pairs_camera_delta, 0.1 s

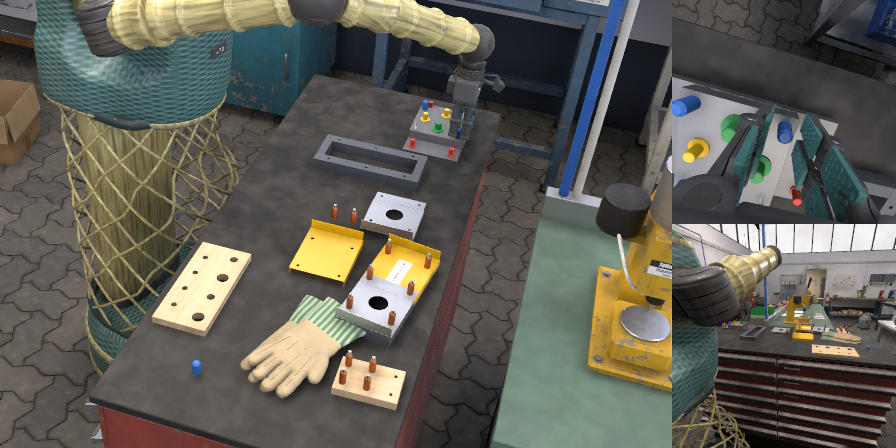R 313 -242 2164, -6 79 62, -31 57 -76, 30. Base. Camera 1214, 7 -78 -62

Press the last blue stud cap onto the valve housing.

position x=-2 y=-7 z=-10 | base forward=+0 left=+0 turn_left=+0.0
